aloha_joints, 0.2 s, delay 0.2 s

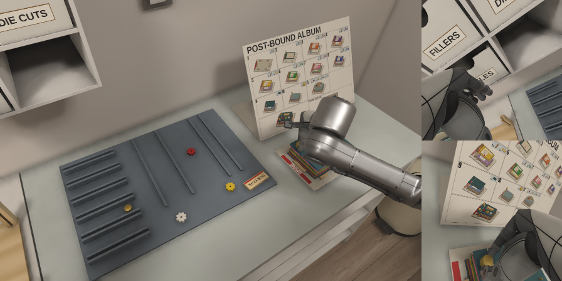R joints 3 31 -18 118 -6 -99 74, 505 -396 849, 1 1 -100, 62 -79 0, 6, tips 16 35 134, 17 65 135, 7 49 68, -11 47 60. L joints 64 64 -48 117 58 -85 63, 674 251 1166, 0 0 -100, -100 0 0, 104, tips 9 10 133, 25 -112 135, 7 -113 135, -11 -113 131. Torso joints 788. Base. Camera 253 169 1473, 51 -44 -74, -65 -76 0
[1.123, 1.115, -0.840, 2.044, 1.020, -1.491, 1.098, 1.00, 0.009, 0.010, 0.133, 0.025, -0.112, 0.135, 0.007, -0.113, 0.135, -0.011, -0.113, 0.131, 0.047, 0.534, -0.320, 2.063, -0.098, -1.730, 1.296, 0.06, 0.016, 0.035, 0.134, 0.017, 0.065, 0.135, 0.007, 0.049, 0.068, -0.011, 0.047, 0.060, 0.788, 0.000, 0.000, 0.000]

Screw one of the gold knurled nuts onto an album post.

[1.123, 1.116, -0.839, 2.047, 1.020, -1.492, 1.100, 1.00, 0.009, 0.010, 0.133, 0.025, -0.112, 0.135, 0.007, -0.113, 0.135, -0.011, -0.113, 0.131, 0.040, 0.569, -0.336, 2.077, -0.070, -1.690, 1.258, 0.08, 0.016, 0.034, 0.134, 0.017, 0.067, 0.135, 0.007, 0.049, 0.068, -0.012, 0.047, 0.060, 0.788, 0.000, 0.000, 0.000]
